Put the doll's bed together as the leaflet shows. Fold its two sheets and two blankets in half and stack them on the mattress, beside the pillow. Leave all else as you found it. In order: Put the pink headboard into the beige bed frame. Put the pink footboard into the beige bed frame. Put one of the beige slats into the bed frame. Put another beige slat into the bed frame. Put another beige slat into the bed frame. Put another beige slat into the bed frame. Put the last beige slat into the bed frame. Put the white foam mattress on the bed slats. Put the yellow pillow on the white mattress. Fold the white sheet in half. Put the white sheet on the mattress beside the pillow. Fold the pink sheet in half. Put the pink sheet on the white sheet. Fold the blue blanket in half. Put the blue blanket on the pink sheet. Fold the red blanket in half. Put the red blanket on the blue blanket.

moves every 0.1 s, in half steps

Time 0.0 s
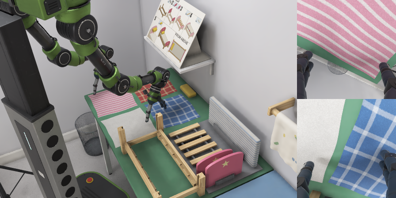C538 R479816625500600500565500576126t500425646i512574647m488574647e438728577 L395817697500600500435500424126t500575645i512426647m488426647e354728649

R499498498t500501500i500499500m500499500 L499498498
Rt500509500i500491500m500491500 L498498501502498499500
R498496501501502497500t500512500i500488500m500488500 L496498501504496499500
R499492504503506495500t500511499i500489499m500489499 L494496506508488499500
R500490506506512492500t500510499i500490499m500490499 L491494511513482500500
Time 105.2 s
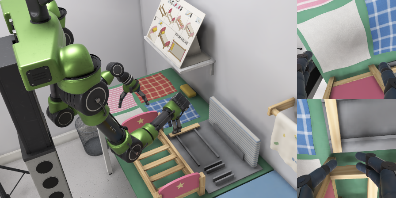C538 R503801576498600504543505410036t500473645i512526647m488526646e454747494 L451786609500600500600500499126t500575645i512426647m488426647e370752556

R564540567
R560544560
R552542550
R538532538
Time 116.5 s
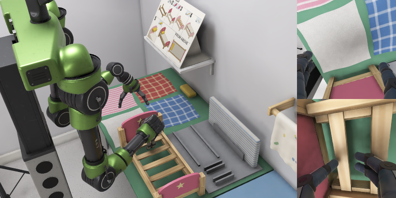C538 R468806556492598518541520411031t500475646i512524647m488523647e427754463 L451786609500600500600500499126t500575645i512426647m488426647e370752556

R511458484504492486500
R518442479506486479500
R527430480508482472500
R535430486510478467500t500496500i500504500m500504500
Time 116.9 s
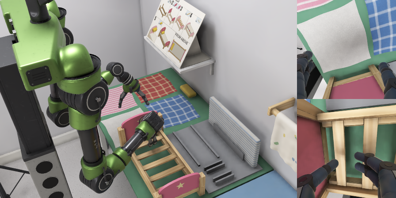C538 R472798554501598520549518415031t500475646i512524647m488523647e425754461 L451786609500600500600500499126t500575645i512426647m488426647e370752556

R543444496511476463500t500495500i500505500m500506500
R549458509510474461500m500505500
R553470520510474461500
R555476526510474461500t500499500
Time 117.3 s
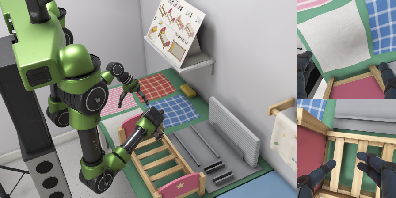C538 R480790555518594528564510424041t500471646i512529647m488529647e426754461 L451786609500600500600500499126t500575645i512426647m488426647e370752556

R556480528512476460500
R554478529512476460500
R552478529510474461500
R550476530510474461500
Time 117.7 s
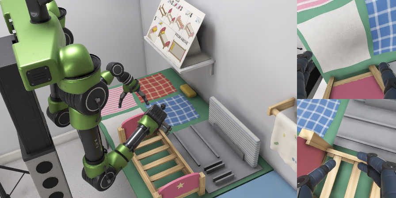C538 R490786560534586537575499434042t500470646i512529647m488529647e428754464 L451786609500600500600500499126t500575645i512426647m488426647e370752556

R548474531510474459500
R546470531510474459500
R544470530508474460500
R542470531508474460500
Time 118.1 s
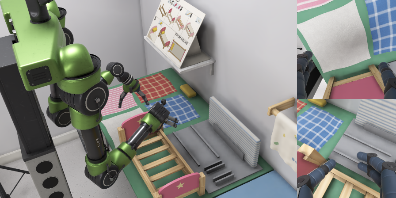C538 R498782565547575548582483446042t500470646i512529647m488529647e430754467 L451786609500600500600500499126t500575645i512426647m488426647e370752556

R540468531508474460500
R537466530508474460500
R537466528506474460500
R535466529503474459500
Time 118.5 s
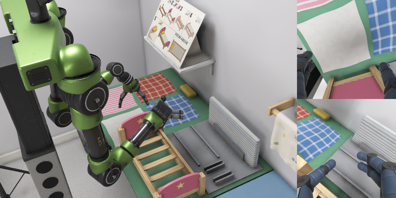C538 R506776571554561558584465458042t500470646i512529647m488529647e432754469 L451786609500600500600500499126t500575645i512426647m488426647e370752556

R533466529503474459500
R530466528503474459500
R528466529503472459500
R526466527503472459500
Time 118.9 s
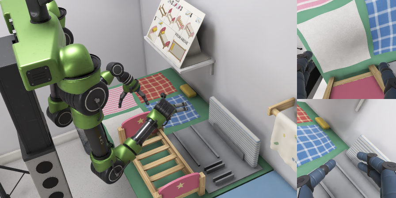C538 R511770576557546568579446470042t500470646i512529647m488529647e435754472 L451786609500600500600500499126t500575645i512426647m488426647e370752556

R521466527501472460500
R520466527501474460500
R520466527501474460500
R519470525500474460500
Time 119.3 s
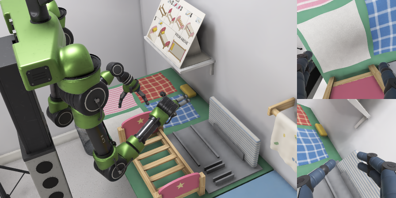C538 R515764581555532577568429481042t500470646i512529647m488529647e438754475 L451786609500600500600500499126t500575645i512426647m488426647e370752556

R516472524500472460500
R514472525498472461500
R514474523498472461500
R513474521498474461500
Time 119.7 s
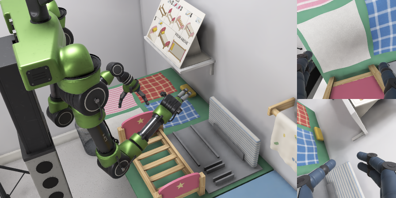C538 R518760586548521585552415492042t500470646i512529647m488529647e441753478 L451786609500600500600500499126t500575645i512426647m488426647e370752556

R511476520497474459500
R509478520495472460500
R506480519493472460500
R506482519494472462500
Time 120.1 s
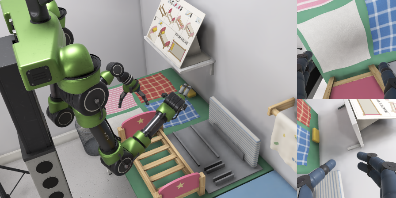C538 R520756590538513592531405501042t500470646i512529647m488529647e444752480 L451786609500600500600500499126t500575645i512426647m488426647e370752556

R506484517494474462500
R507486515494474462500
R505492509495482472500
hold
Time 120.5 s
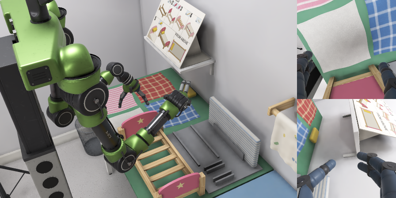C538 R521754593526510596510401508042t500470646i512529647m488529647e447751483 L451786609500600500600500499126t500575645i512426647m488426647e370752556

hold
hold
hold
R501496504496490489500
R503496509494482475500
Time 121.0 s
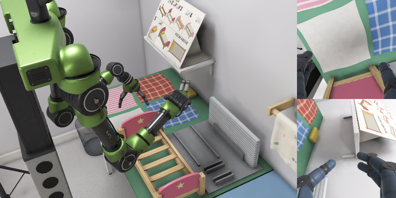C538 R521754593524510596506401509042t500470646i512529647m488529647e447751483 L451786609500600500600500499126t500575645i512426647m488426647e370752556

R506496511491476465500
R508498510490474463500
R507496508489472461500
R507498508487472462500
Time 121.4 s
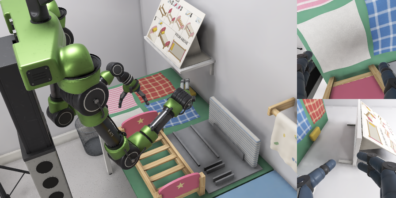C538 R522753595512512599484402514042t500470646i512529647m488529647e451750486 L451786609500600500600500499126t500575645i512426647m488426647e370752556

R508502506487472462500
R510504505486472463500
R511508503486472463500
R511508503484472463500
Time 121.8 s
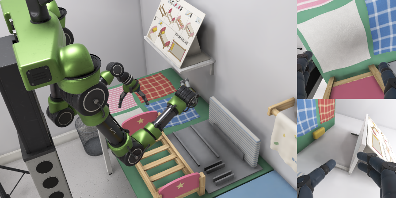C538 R523754596499519598460410517042t500470646i512529647m488529647e454749489 L451786609500600500600500499126t500575645i512426647m488426647e370752556

R515512499484472465500
R516512499484472465500
R518514496482472466500
R517514494482472464500
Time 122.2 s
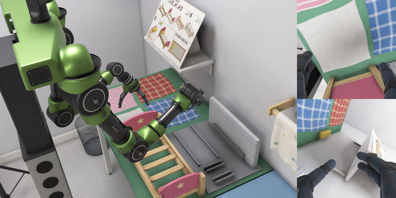C538 R526757596488530595440422517042t500470646i512529647m488529647e459747491 L451786609500600500600500499126t500575645i512426647m488426647e370752556

R521516493482472464500
R522516491480472465500
R526518489481472466500
R527518487479472467500
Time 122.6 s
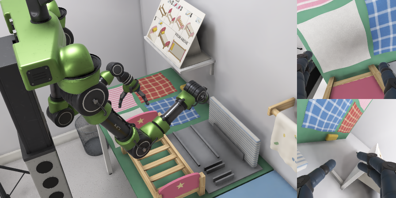C538 R530760595480544588423438513042t500470646i512529647m488529647e463744494 L451786609500600500600500499126t500575645i512426647m488426647e370752556

R530518484479474467500
R532518483477474468500
R534518481477472468500
R537518479475472468500
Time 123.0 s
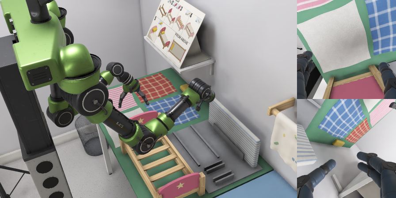C538 R535764592476559577411454507042t500470646i512529647m488529647e467742497 L451786609500600500600500499126t500575645i512426647m488426647e370752555

R539518477475472468500
R541516476475472470500
R544514473474472471500
R548514472474472471500
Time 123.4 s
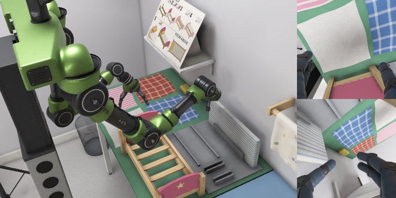C538 R542768588476573563404471497042t500470646i512529647m488529647e472738500 L451786609500600500600500499126t500575645i512426647m488426647e370752555

R551512469472472471500
R552512466472472471500
R556508465472474471500
R557506462470474472500
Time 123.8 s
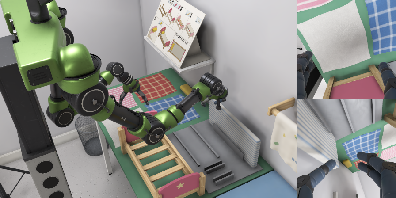C538 R551770582480586546402485485042t500470646i512529647m488529647e477734502 L451786609500600500600500499126t500575645i512426647m488426647e370752555

R561502461468474475500
R565500460468474475500
R568496457467474475500
R572492455467474475500
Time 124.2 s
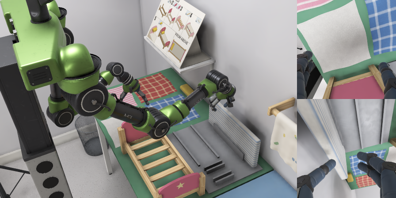C538 R562771575487595527404495471042t500470646i512529647m488529647e483729505 L451786609500600500600500499126t500575645i512426647m488426647e370752555

R568488457468478479500
R560488459471480482500
R546488468479486486500
R532490477484490489500
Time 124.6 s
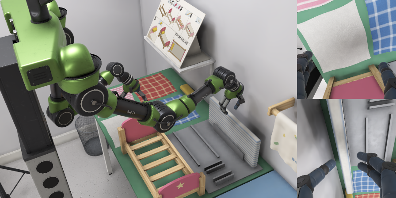C538 R573770568495600509408499460042t500470646i512529647m488529647e488723507 L451786609500600500600500499126t500575645i512426647m488426647e370752555

R516494486
hold
hold
hold
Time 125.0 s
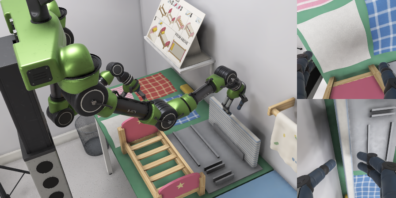C538 R575769566498600505409500458042t500470646i512529647m488529647e489722508 L451786609500600500600500499126t500575645i512426647m488426647e370752555

hold
R497508499
R497518499
R497532497500498500500
R499542496
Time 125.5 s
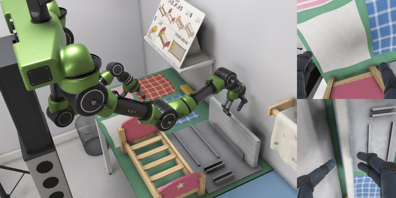C538 R575772567498600505409500458042t500470646i512529647m488529647e489722507 L451786609500600500600500499126t500575645i512426647m488426647e370752555

R499550496
R499550496
R499546496
R499536496
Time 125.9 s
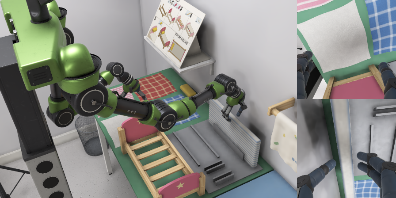C538 R575780566498600505409500458042t500470646i512529647m488529647e489722507 L451786609500600500600500499126t500575645i512426647m488426647e370752555

R497526497
R497516499
R497508499
hold
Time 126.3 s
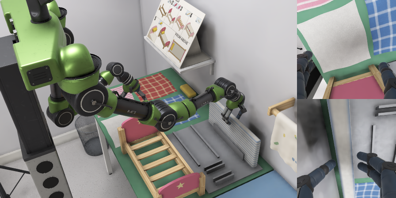C538 R575784566498600505409500458042t500470646i512529647m488529647e489722507 L451786609500600500600500499126t500575645i512426647m488426647e370752555

hold
hold
Rt500505500i500494500m500495500
hold
Rt500505500i500494500m500495500
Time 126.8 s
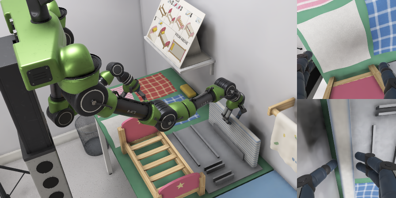C538 R575784566498600505409500458033t500474646i512524647m488525647e489722507 L451786609500600500600500499126t500575645i512426647m488426647e370752555

Rt500505500i500494500m500495500
Rt500505500i500494500m500495500
Rt500505500i500494500m500495500
Rt500500499i500499499m500495500
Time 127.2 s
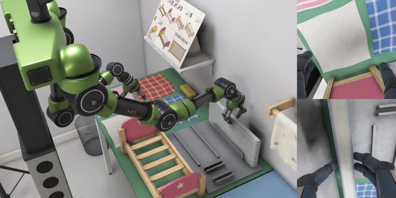C538 R575784566498600505409500458025t500478646i512520647m488520647e489722507 L451786609500600500600500499126t500575645i512426647m488426647e370752555

Rt500501500i500497499m500499500
Rt500510497i500491497m500494498
Rt500520493i500485495m500488496
Rt500525489i500481492m500483493
Ri500481492
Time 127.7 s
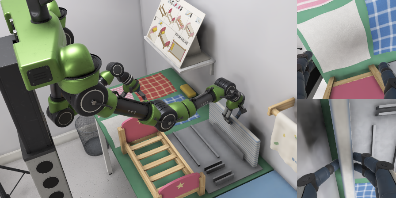C538 R575784566498600505409500458018t500482644i512518647m488518646e489722507 L451786609500600500600500499126t500575645i512426647m488426647e370752555

Rt500520491i500480492m500483493
hold
hold
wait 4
R497492499 L497494499
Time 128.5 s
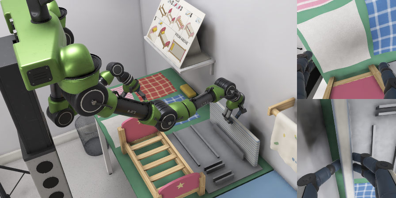C538 R575784566498600505409500458015t500484644i512516646m488516645e489722507 L451786609500600500600500499126t500575645i512426647m488426647e370752555

R497478499e504478501 L497482499e503484501
R497464497e504462501 L499466498e503466501
R499456496e504450501 L499458498e503456501
R499462496e504458501 L497464499e503462501
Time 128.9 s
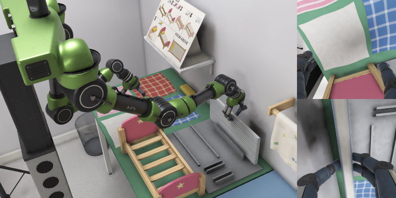C538 R575779566498600505409500458015t500484644i512516646m488516645e489718507 L451780609500600500600500499126t500575645i512426647m488426647e370748555

L497478499
R497488499
hold
hold
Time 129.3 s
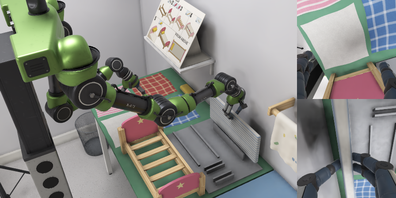C538 R575777566498600505409500458015t500484644i512516646m488516645e489715507 L451779609500600500600500499126t500575645i512426647m488426647e370745555

hold
R497492499
R497484499
R497472499
R497458497
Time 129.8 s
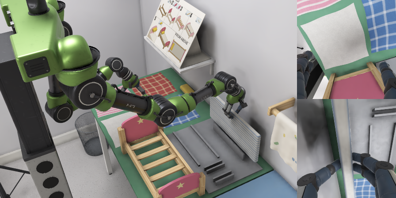C538 R575775566498600505409500458015t500484644i512516646m488516645e489716507 L451779609500600500600500499126t500575645i512426647m488426647e370745555

R494444496
R490430495
R480422492
R470416487
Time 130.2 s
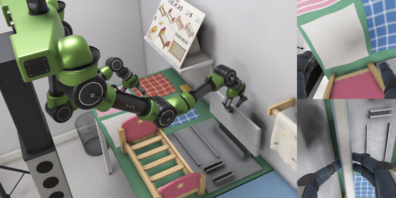C538 R574765565498600505409501458015t500484644i512516646m488516645e488717506 L451779609500600500600500499126t500575645i512426647m488426647e370745555

R458420480501498502500
R448424477
R439434474499500503500
R431442470
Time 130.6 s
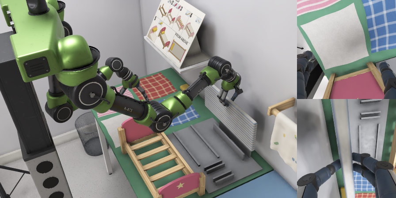C538 R566752562498600505410501457015t500484644i512516646m488516645e483722504 L451779609500600500600500499126t500575645i512426647m488426647e370745555

R425450466497500505500t500517493m500484494
R421454465
R419460464497500505500
R416466462497500505500
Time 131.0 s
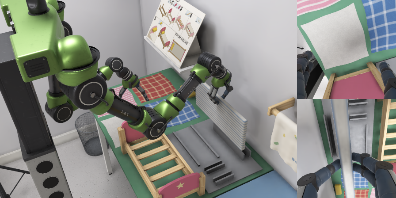C538 R554745557497600504410499457015t500484644i512516646m488516645e477727501 L451779609500600500600500499126t500575645i512426647m488426647e370745555

R413472461496500508500
R413478459
R413486459496500508500
R412492457496500508500
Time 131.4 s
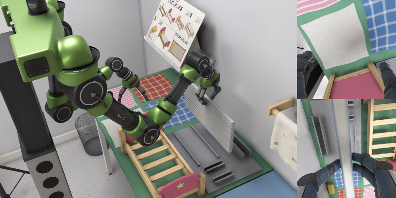C538 R540741550494600503410496457015t500484644i512516646m488516645e470733498 L451779609500600500600500499126t500575645i512426647m488426647e370745555

R410494458496500508500
R410496458497500509500
R410498458495500510500
R413500459494500513500
